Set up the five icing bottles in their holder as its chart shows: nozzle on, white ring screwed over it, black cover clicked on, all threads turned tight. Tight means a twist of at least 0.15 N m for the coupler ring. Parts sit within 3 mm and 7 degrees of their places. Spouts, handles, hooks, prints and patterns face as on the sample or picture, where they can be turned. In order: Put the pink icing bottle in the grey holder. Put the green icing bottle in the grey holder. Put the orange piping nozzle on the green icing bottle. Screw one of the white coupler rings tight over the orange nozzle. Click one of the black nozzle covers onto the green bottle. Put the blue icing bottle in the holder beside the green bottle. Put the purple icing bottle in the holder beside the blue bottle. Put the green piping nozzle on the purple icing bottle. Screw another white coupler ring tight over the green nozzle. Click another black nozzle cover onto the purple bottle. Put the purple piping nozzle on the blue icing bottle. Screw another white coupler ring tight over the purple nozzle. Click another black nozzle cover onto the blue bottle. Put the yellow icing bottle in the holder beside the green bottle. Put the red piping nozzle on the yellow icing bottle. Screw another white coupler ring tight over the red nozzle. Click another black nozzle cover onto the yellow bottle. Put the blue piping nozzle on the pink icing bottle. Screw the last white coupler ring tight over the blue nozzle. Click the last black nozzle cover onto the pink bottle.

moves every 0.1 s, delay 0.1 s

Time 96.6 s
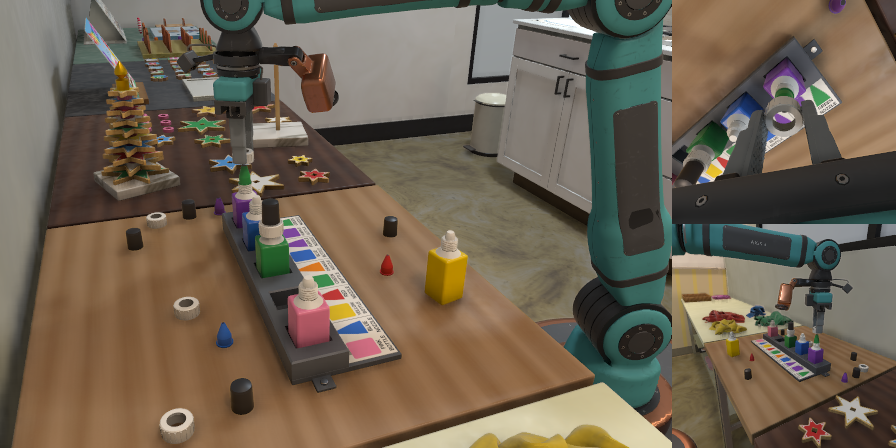C526 R462577463500600500510500600032

R501504500
R501509500
R501514500500499500500
R501516500
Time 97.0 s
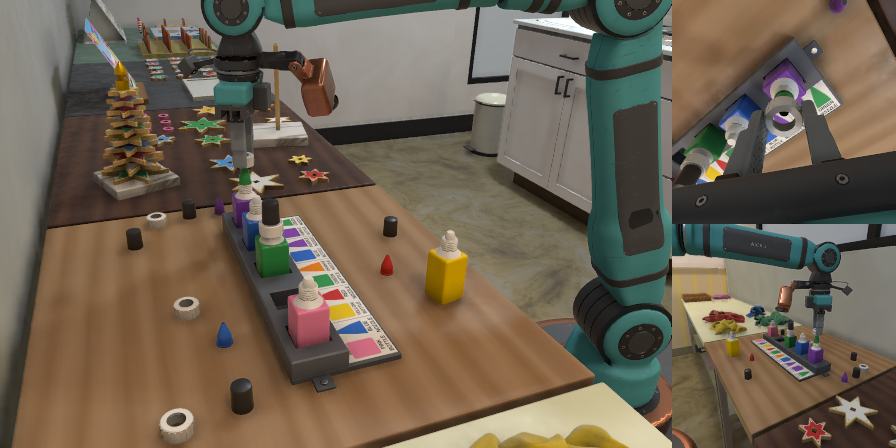C526 R462579463500600500510500600032

R501517500
R501515500
R501511500
R501508500500503500500
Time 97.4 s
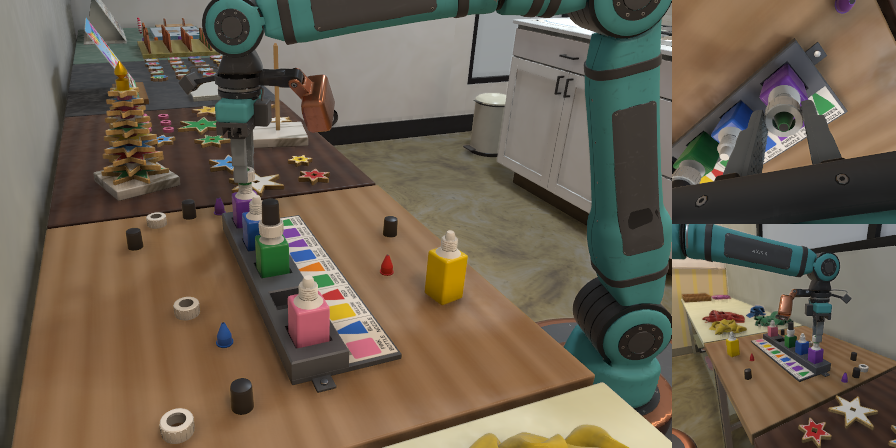C526 R462585463500600500509500600032

R501504500500516500500
R501501500500532500500
R501501500500549500500
R501501500500559500500
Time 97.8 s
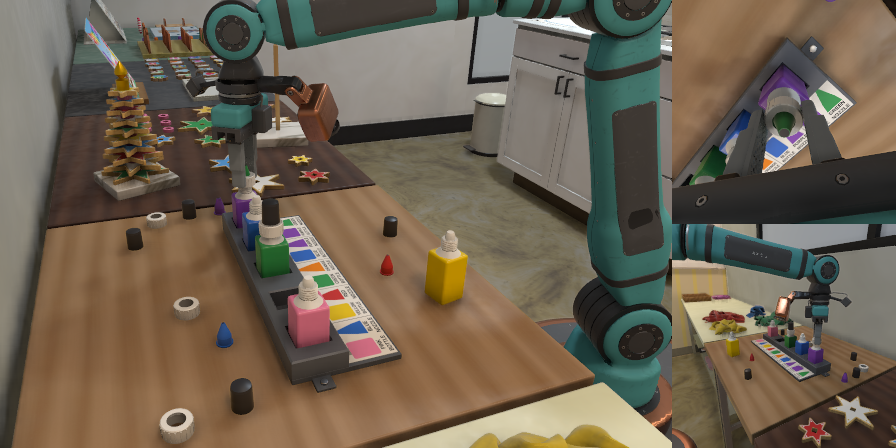C526 R462587463500600500534500594032

R501501500500564500500
R501501500500565500500
R501501500500565500500
R501501500500566500500
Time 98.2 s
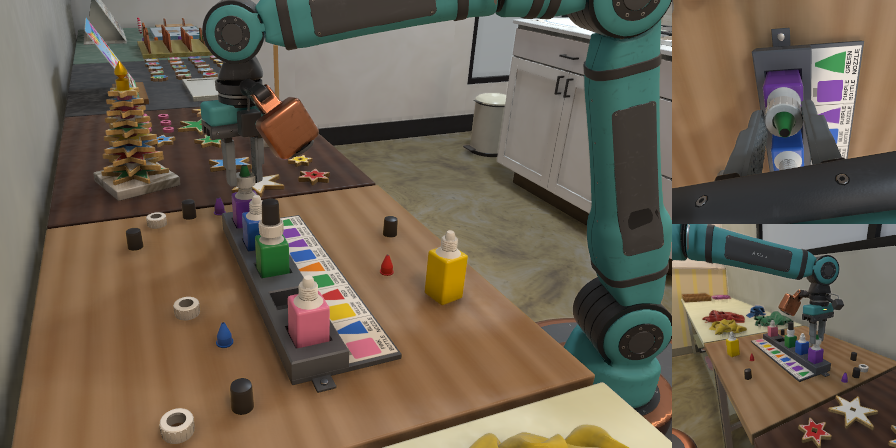C526 R462587463500600500591500541032

R501501500500566500500
R501501500500566500500
R501501500500565501500
R501501500500565501500
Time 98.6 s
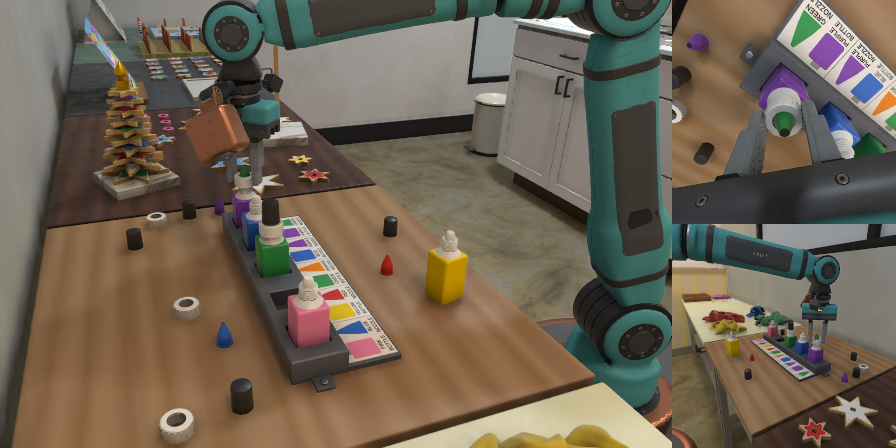C526 R462587463501600500592500460032

R501501500500565500500
R501501500500566500500
R501501500500566500500
R501501500500566500500
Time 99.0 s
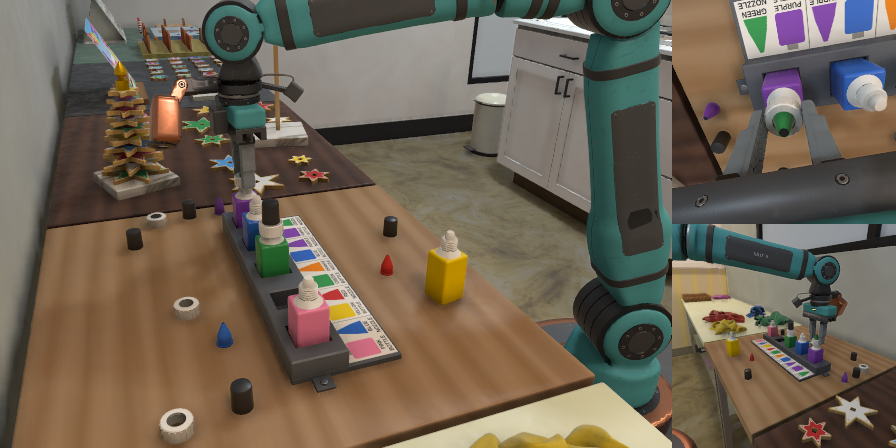C526 R462587463500600500532500405032

R501501500500565500500
R501501500501565500500
R501501500501565500500
R501501500500566500500
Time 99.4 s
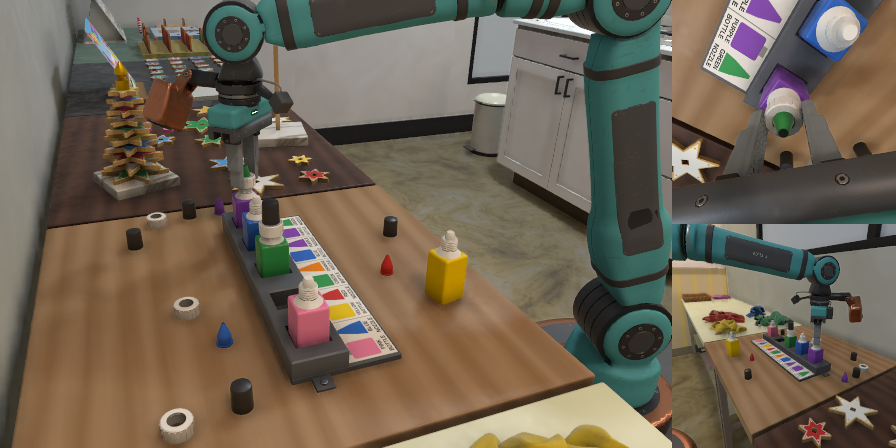C526 R462587463500600500452500412032

R501501500500566500500
R501501500500565500500
R501501499500565500500
R501501499500565500500
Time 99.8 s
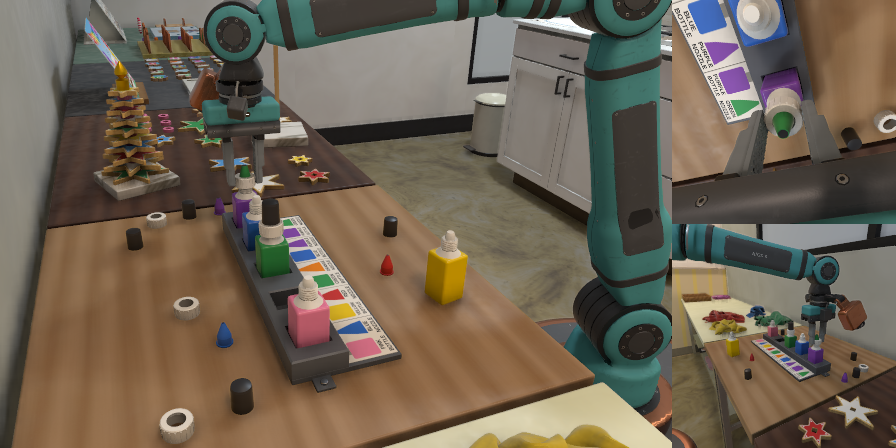C526 R462587463500600500403499477032

R501501499500566499500
R501501500500566499500
R501501500500566500500
R501501500500564500500
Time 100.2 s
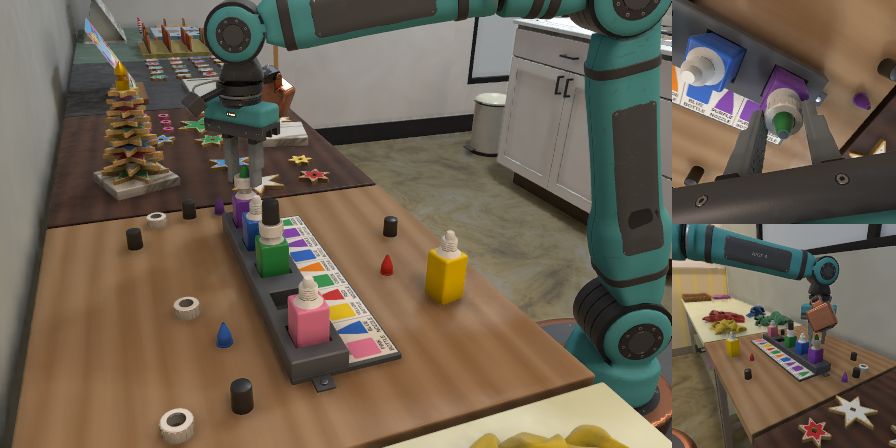C526 R462587463500600500418500557032

R501501499500558500500
R500501499500546500500
R500501499500515500500
R500501500499482500514
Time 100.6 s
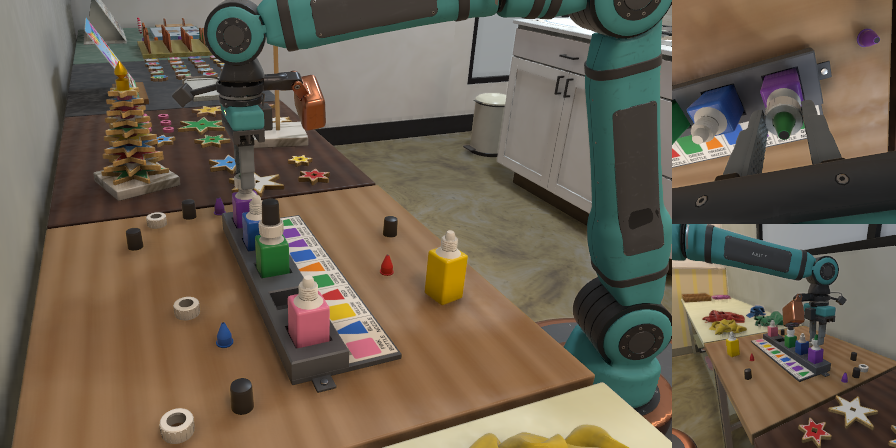C526 R462587463500600501471499596032

R500501500499455500500
R501500500500442500500
R502498500500436500500
R502497500500435500500
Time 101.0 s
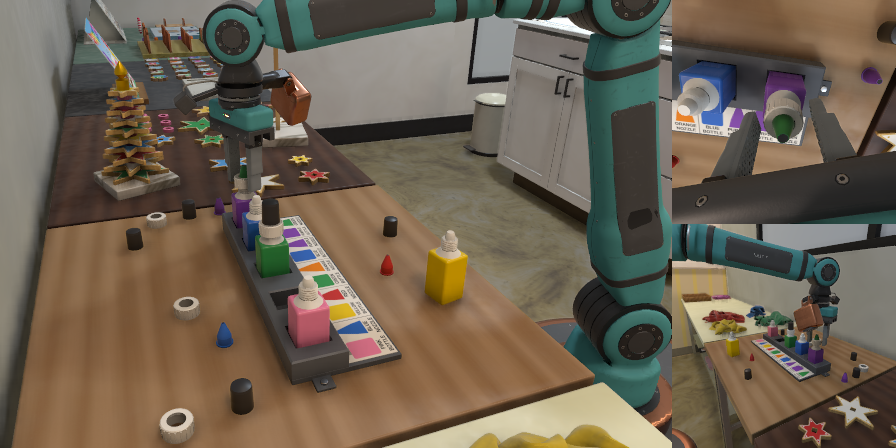C526 R462588463500600500425500566046

R501498500500435500500
R501498500500435501500
R501499499500435501500
R501499500500435501500
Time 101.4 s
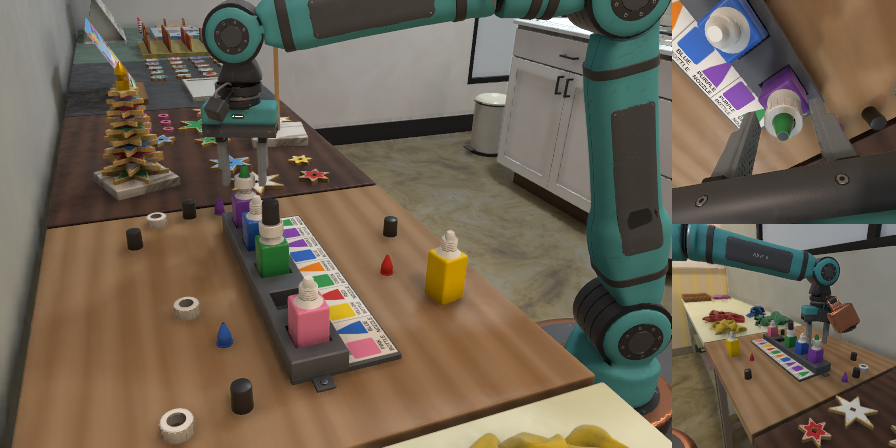C526 R462588463500600500401500489046

R501499500500435500500
R501498500500435500500
R501498500500435500500
R501498500500435501500
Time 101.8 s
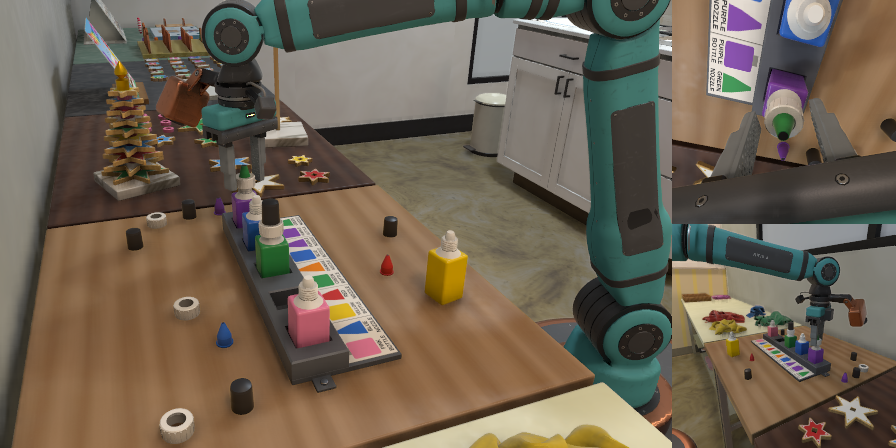C526 R462588463501600500441501419046

R501499500499435501500
R501499500499436500500
R501499500500436500500
R501498500500435500500
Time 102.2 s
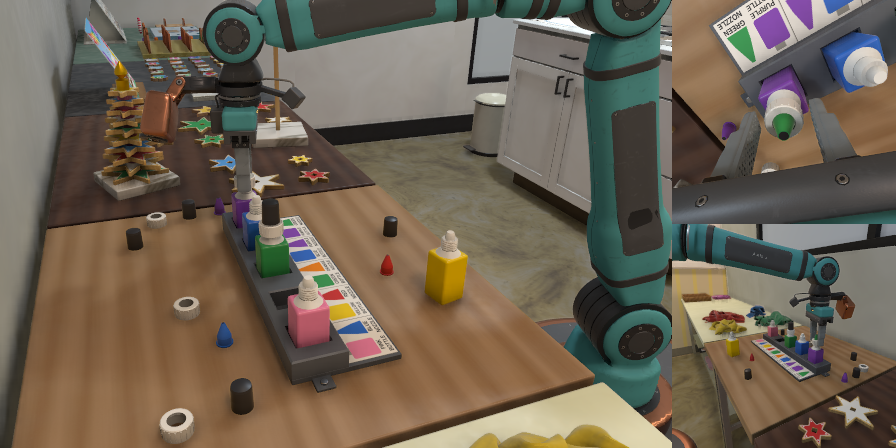C526 R462588463500600500520500402046

R501498500500435500500
R501498500500435500500
R501499500500435500500
R501499500500435500500
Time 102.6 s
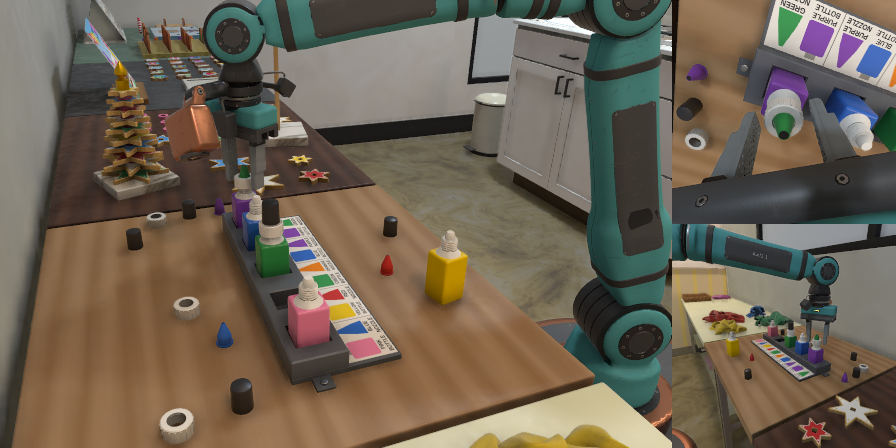C526 R462588463500600501586500449046

R501499500500435499500
R501499500500436499500
R501498500500436499500
R501498500500435500500
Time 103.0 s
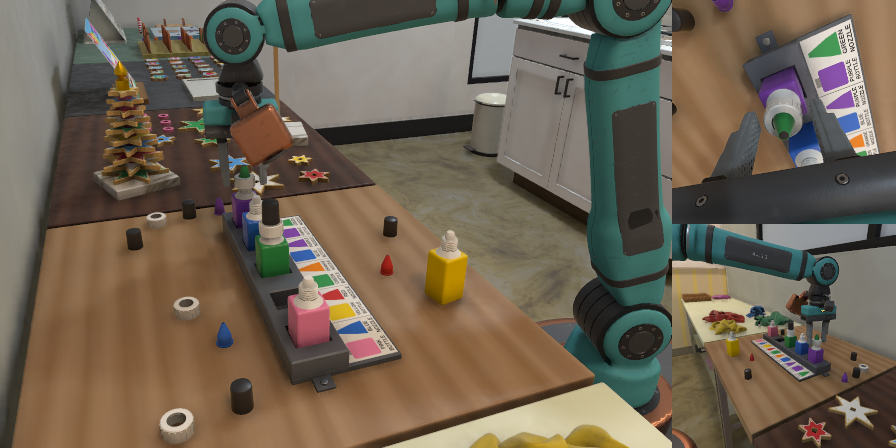C526 R462588463500600500596500529046

R501498500500435500500
R501499500500436500500
R500499500500442500500
R500499500500452500500
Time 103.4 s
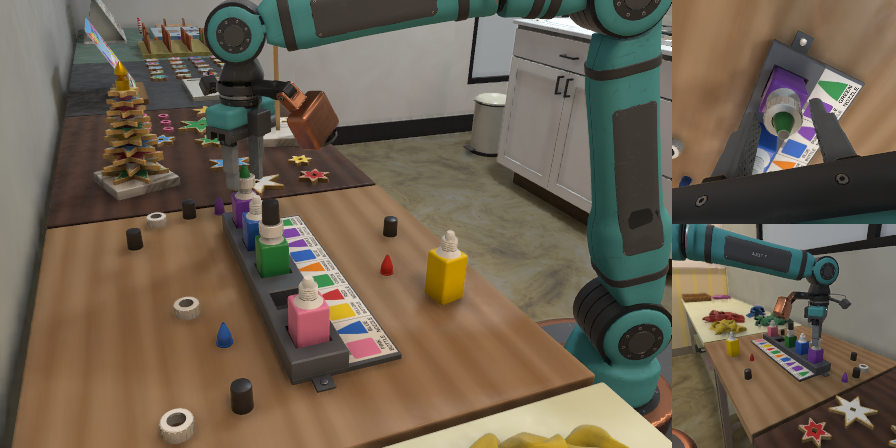C526 R462588463500600500543500590046

R501499500500470500500
hold
hold
hold
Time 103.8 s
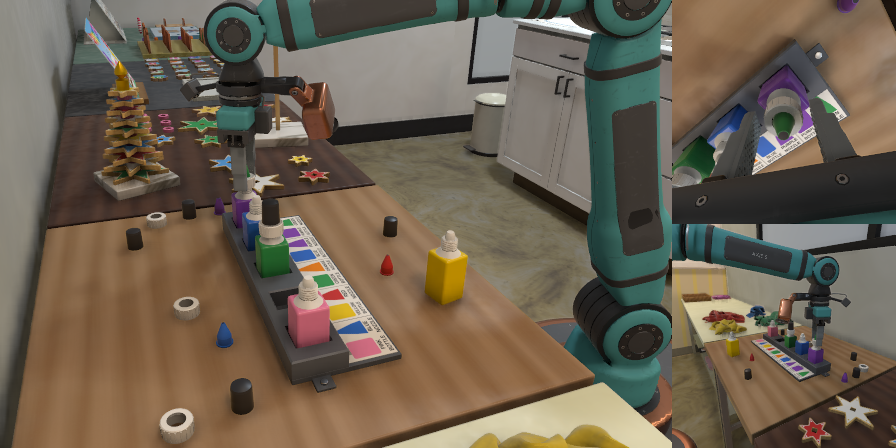C526 R462588463500600500509500600046

R501498499501516500476
R501499499500533500500
R501499500500550500500
R500499500500559500500
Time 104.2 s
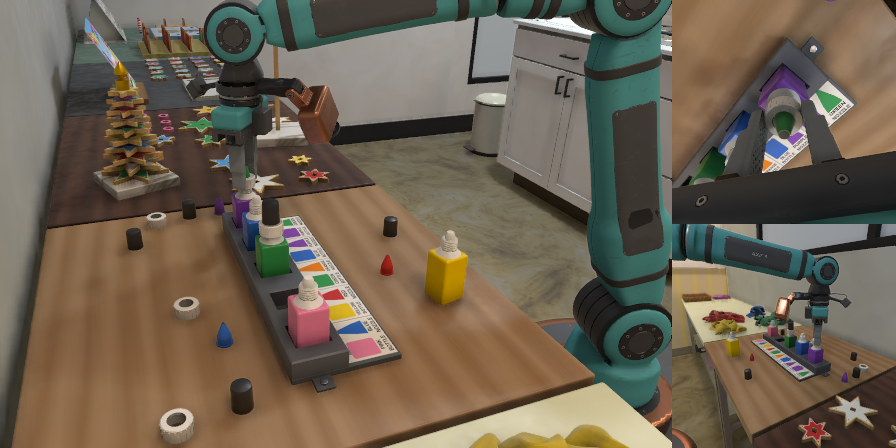C526 R462588463500600500534500594033

R500499500500564500500
R501499500500565500500
R501500500500565501500
R501500500500565501500
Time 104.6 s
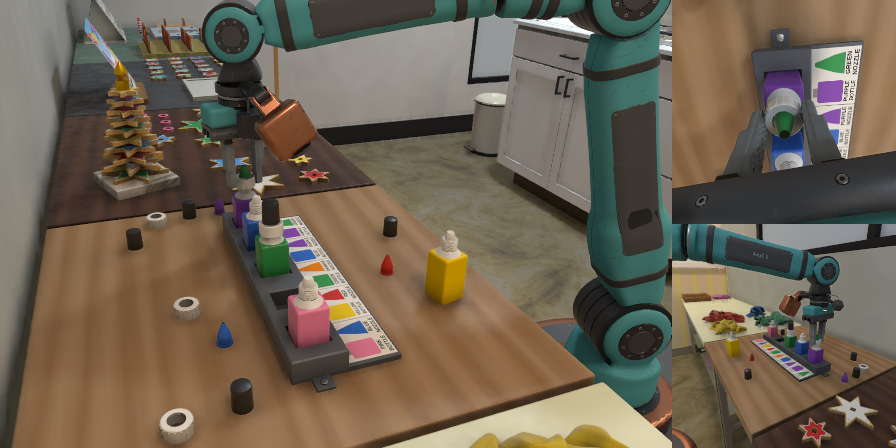C526 R462588463501600501591499541032

R501499500500565501500
R501499500499565500500
R501499500500565500500
R501499500500565500500
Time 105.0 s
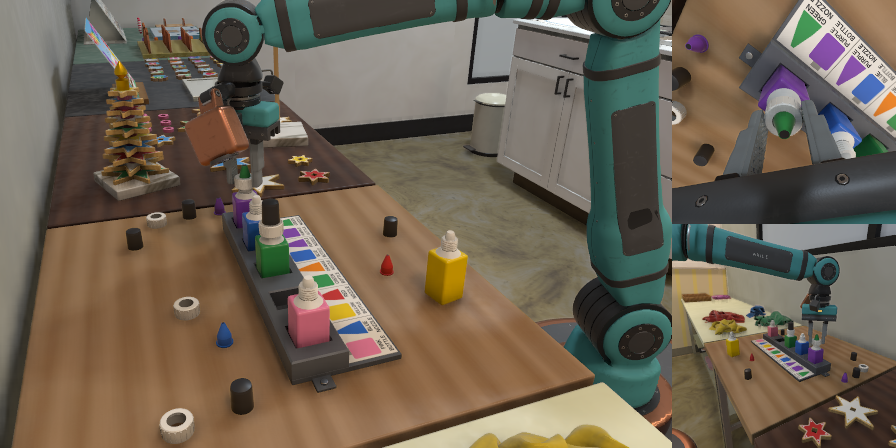C526 R462588463501600500591499459032

R501500500500564501500
R501500500500564501500
R501500500500565500500
R501500500500565500500
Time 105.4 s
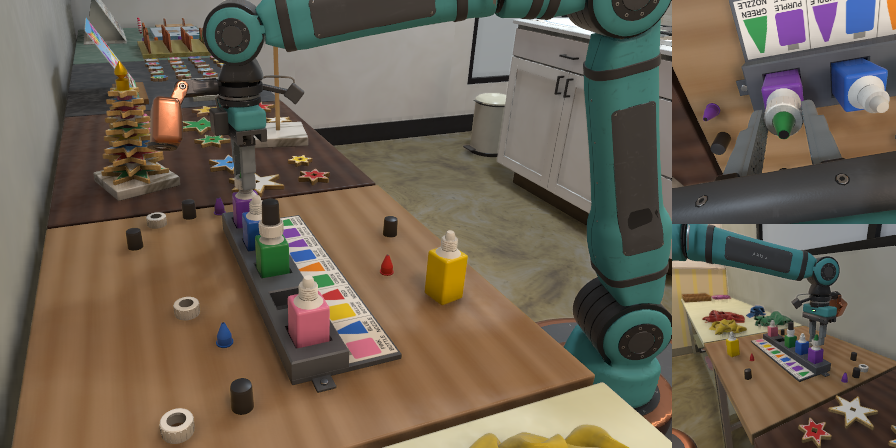C526 R462588463500600500532500405032

R501500499500565500500
R501500499500565500500
R501500499500565500500
R501500499500565500500
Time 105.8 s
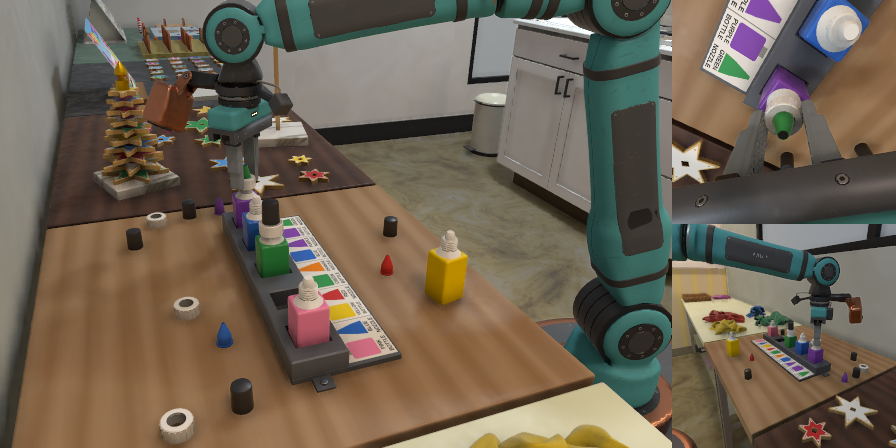C526 R462588463500600500451500413032

R501500499500565500500
R501500499500565500500
R501500500500565500500
R501500500500565500500
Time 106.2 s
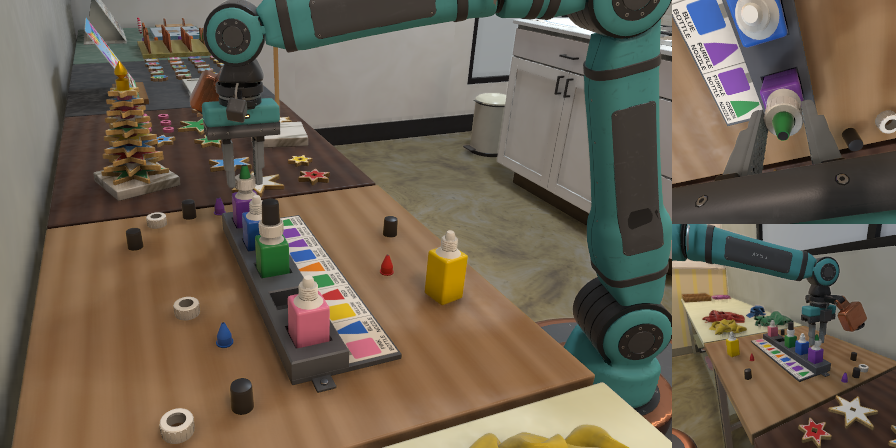C526 R462588463500600500403500478032

R501500500500565500500
R501500499500564500500
R501500499500564500500
R500500499500563500500
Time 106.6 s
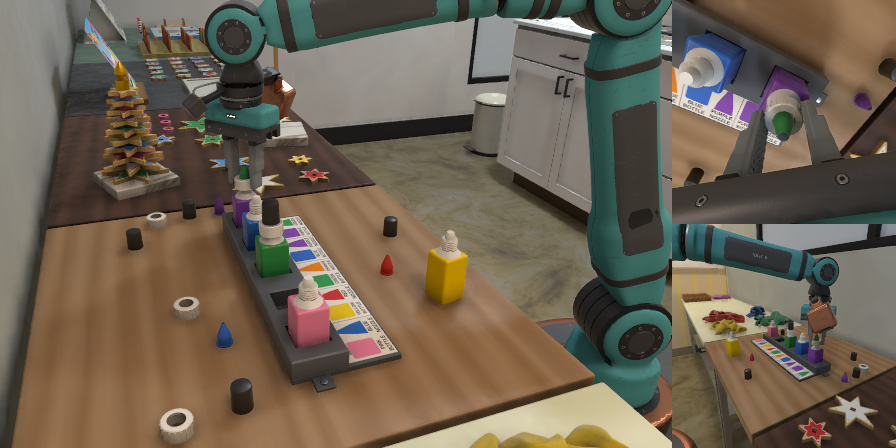C526 R462588463499600500418500557032

R500500500500558500500
R500500500500546500500
R501500500500515500500
R501500500500482500514
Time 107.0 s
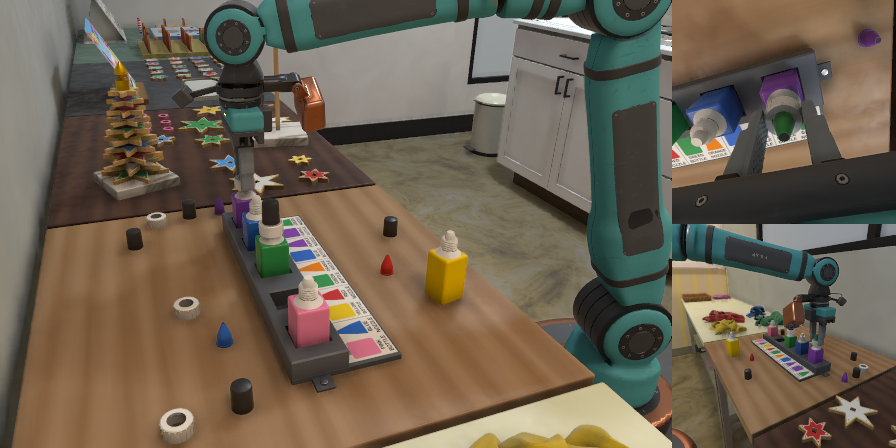C526 R462588463500600500472500596032

R501500500500454500500
R501499500500441500500
R501498500500435500500
R501498500500435500500
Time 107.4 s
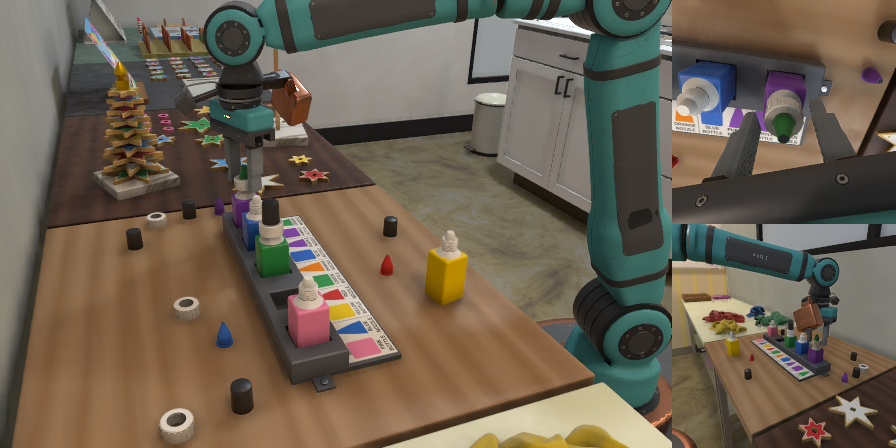C526 R462588463500600500425500566046

R501499499500435500500
R501499499500435500500
R501499500500435501500
R501498500500435501500
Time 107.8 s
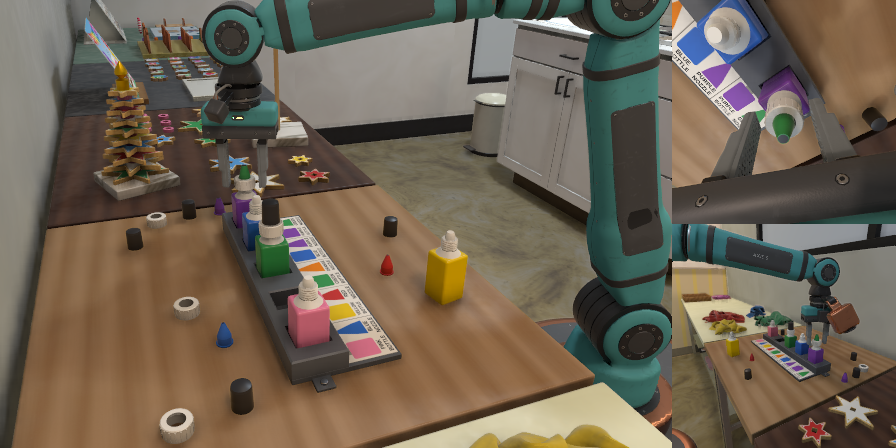C526 R462588463501600500401501489046

R501498500500435501500
R501498500500435500500
R501499500500435500500
R501499500500436500500
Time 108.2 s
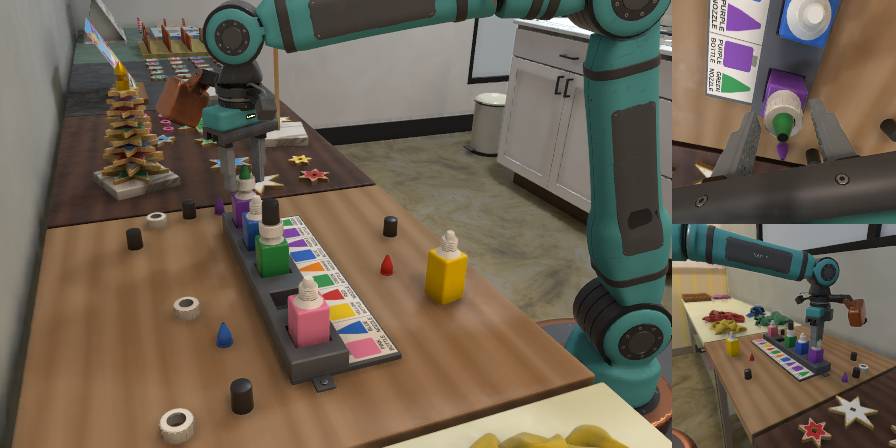C526 R462588463500600500441500419046

R501499500499436500500
R501499500499435500500
R501499500499435500500
R501498500500435500500
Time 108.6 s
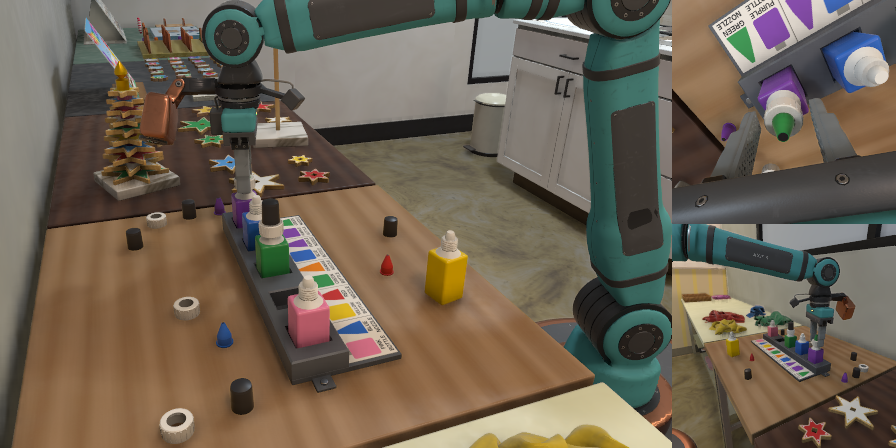C526 R462588463501600500520500402046

R501498500500435500500
R501499500500435500500
R501499500499435500500
R501499500499436500500
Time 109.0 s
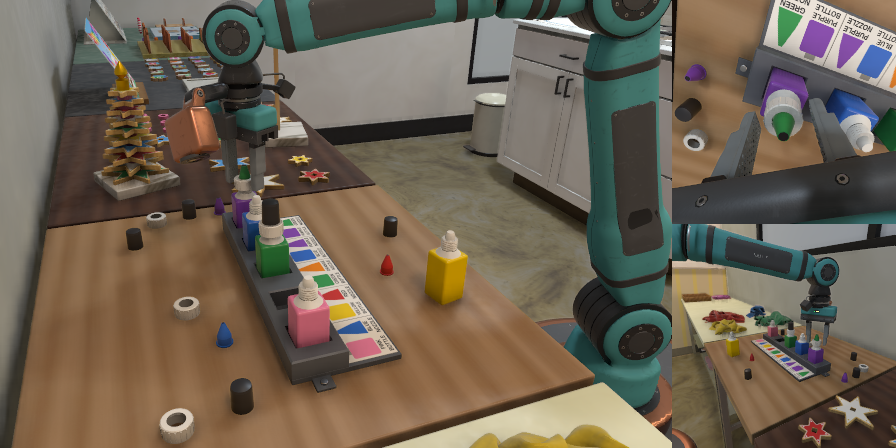C526 R462588463500600501586500449046

R501498500500436500500
R501499500500435500500
R501499500500435500500
R501499500500435500500
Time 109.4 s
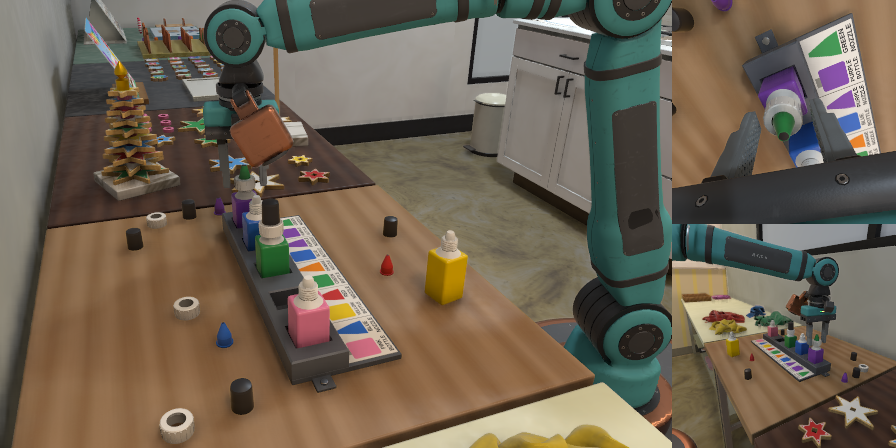C526 R462588463500600500596500530046

R501498500500435500500
R501498500500436500500
R500499500501442500500
R500499500501452500500
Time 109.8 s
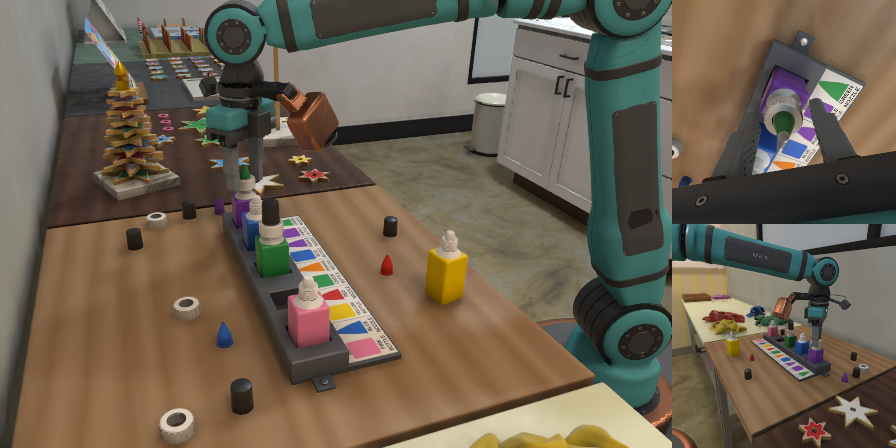C526 R462588463500600499543501590046

R501499500501470500500
hold
R501499500500497500500
hold
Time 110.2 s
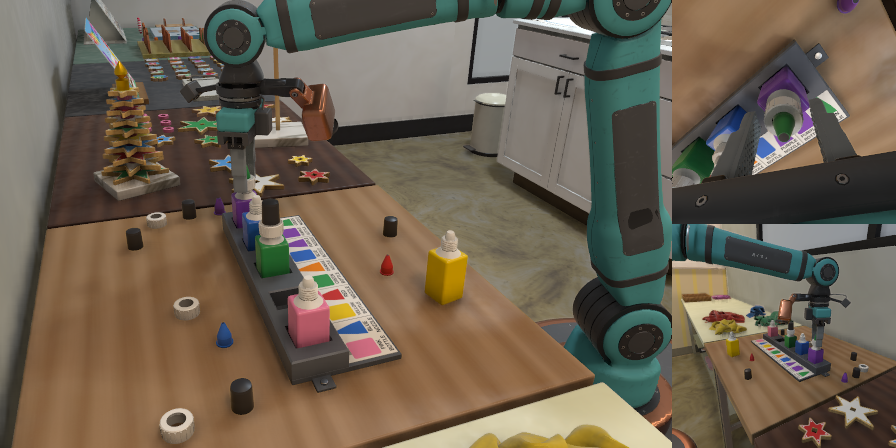C526 R462588463500600500509500600046

hold
R501499500500517500476
R501499500500534500500
R501499500500551500500
R501499500500558500500
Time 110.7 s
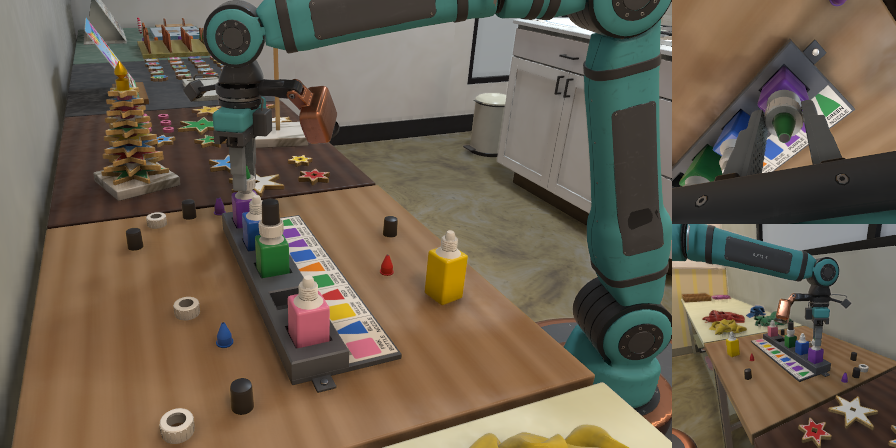C526 R462588463500600500527500596033

R501499500500563500500
R501499500500565500500
R501499500500565500500
R501499500500565501500
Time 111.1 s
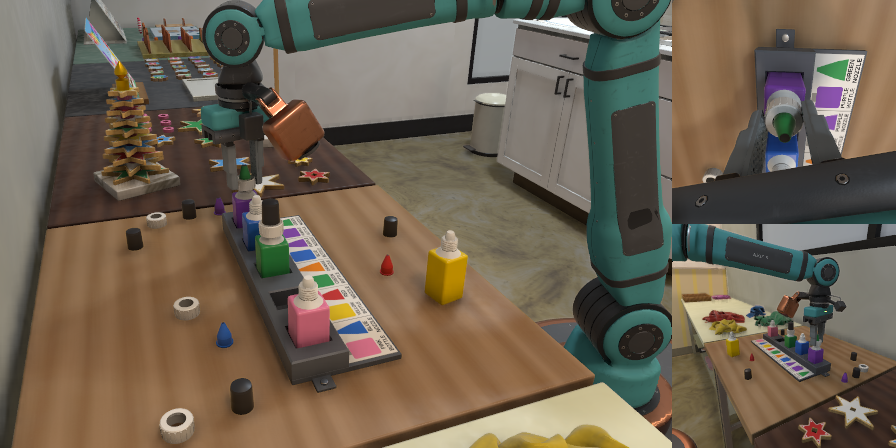C526 R462588463500600501587499550032

R501499500500565501500
R501499499500565501500
R501499499500565501500
R501499499500565501500
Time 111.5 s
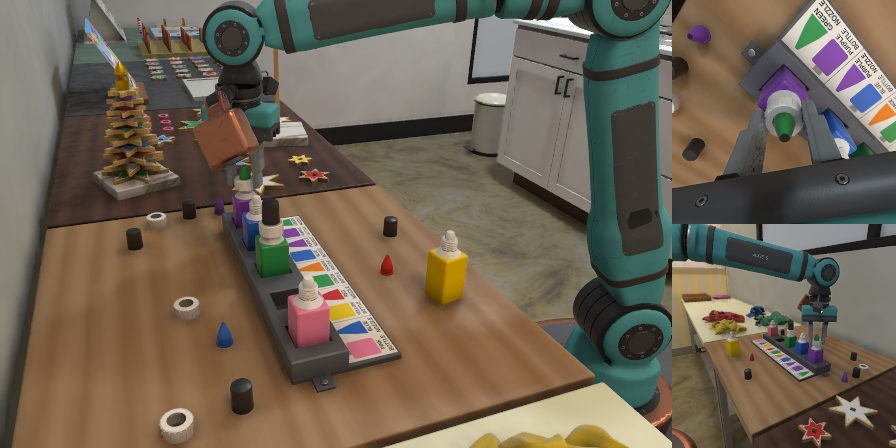C526 R462588463501600500595500469032

R501499500500565501500
R501499500500565501500
R501499500500565501500
R501499500500565500500
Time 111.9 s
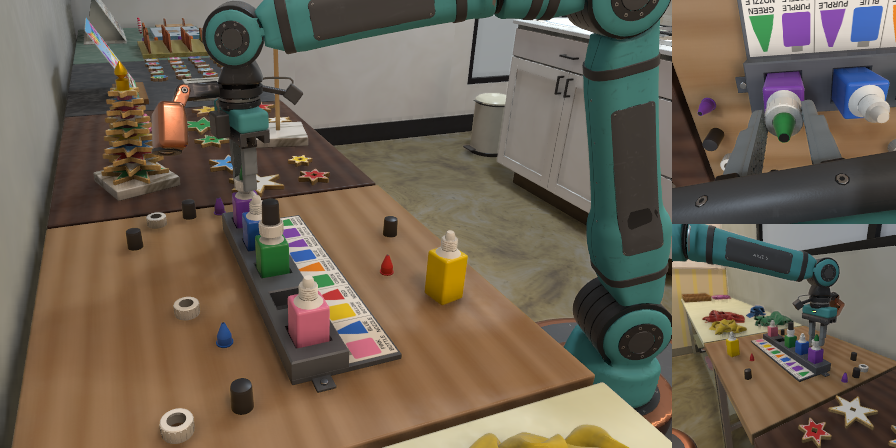C526 R462589463501600500541500409032

R501499500500564500500
R501499499500564500500
R501499499500565500500
R501499499500565500500
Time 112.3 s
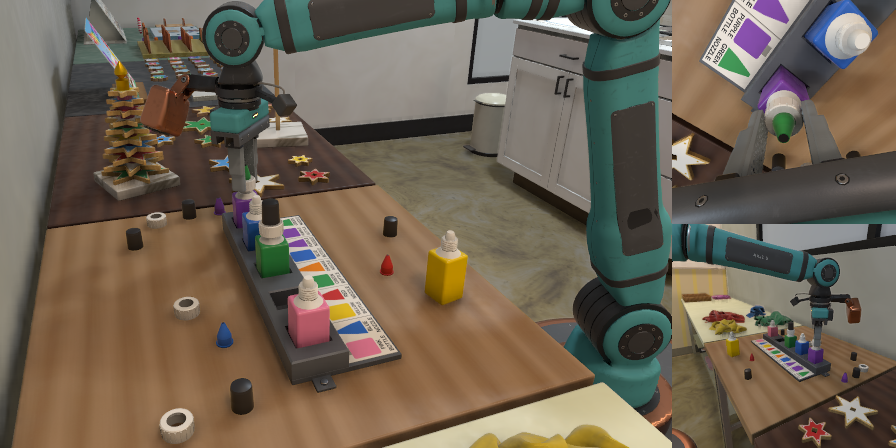C526 R462589463501600500461500408032

R501499500500565500500
R501499500500565500500
R501499500500565500500
R500499500500565500500
